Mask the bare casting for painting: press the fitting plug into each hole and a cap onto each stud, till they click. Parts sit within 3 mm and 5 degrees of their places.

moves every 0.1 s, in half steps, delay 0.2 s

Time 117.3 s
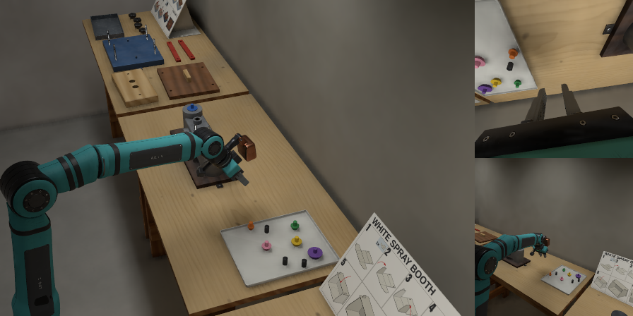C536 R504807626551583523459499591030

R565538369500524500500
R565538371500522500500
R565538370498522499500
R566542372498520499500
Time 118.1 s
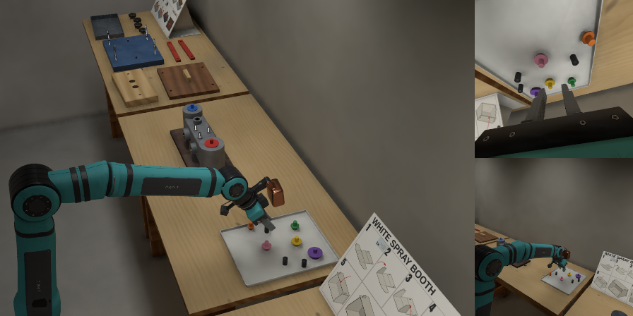C536 R525820586554583512478500598030

R543542415
R531534439
R516522465
R508510483
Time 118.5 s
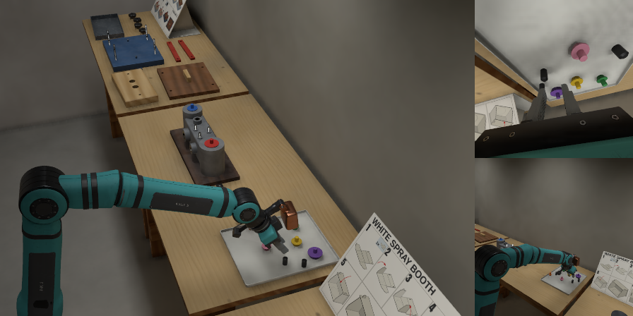C536 R532826573554583512479500598030

hold
hold
hold
hold
hold
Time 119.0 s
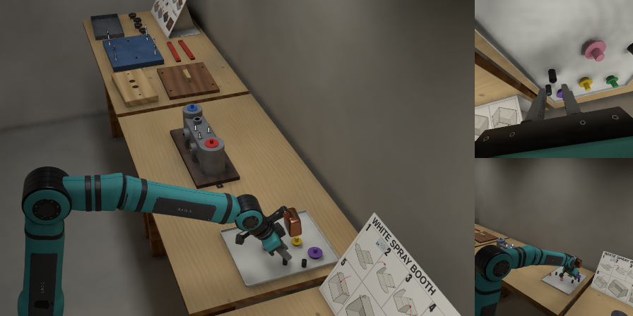C536 R533828571555583511479500598030

R498498502
R497498503
hold
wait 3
R496514499
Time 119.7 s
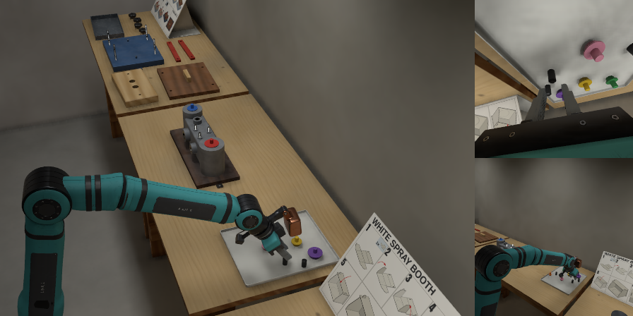C536 R533828571555583511479500598030

R496528501
R496536501
R498530502
R498518500
hold
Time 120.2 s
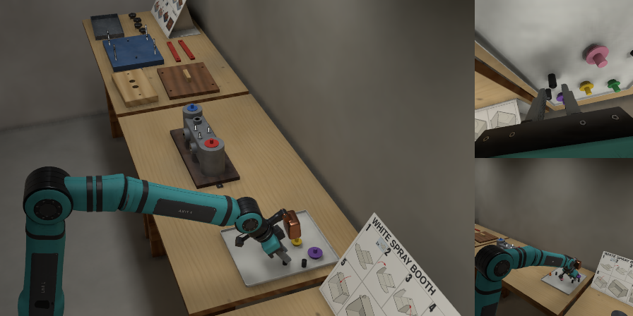C536 R533832571555583511479500598030

hold
hold
R498498500500500500470
hold
